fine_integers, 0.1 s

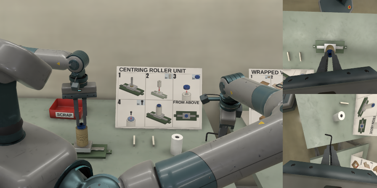R 706 -314 1000, 36 11 -93, 88 28 37, 4. L 533 211 971, 0 0 -100, -64 76 0, 16. Base. Camera -300 -517 1625, 79 43 -43, 49 -87 3
70624,-31432,99969,17011,23234,4501,415,53299,21063,97135,-10776,29487,13,1570,0,0,0

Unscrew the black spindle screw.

70610,-31428,100014,17009,23231,4505,0,53279,21036,97176,-859,31378,65,1570,4,4,1
